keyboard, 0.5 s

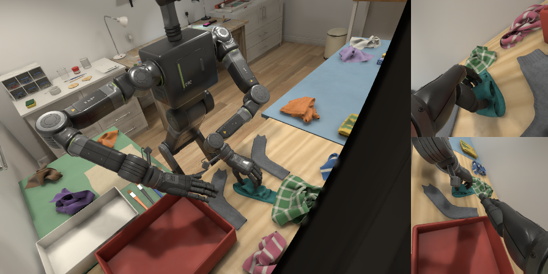R -178 660 482, 6 100 0, 100 -5 6, 28, tips 56 104 74, 26 141 100, 4 153 102, -17 145 97, -40 123 85. L 44 784 604, 23 96 -15, -80 28 54, 45, tips 15 -18 125, 21 -77 125, 4 -78 125, -13 -76 122, -28 -78 109. Base. Camera 1619, -11 64 76, 99 17 0

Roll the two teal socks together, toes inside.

L> a4 w2 k3 l4 x26 thumb 1 -18 -3 index 0 9 -1 middle 0 6 -1 ring 0 7 0 little 0 7 0
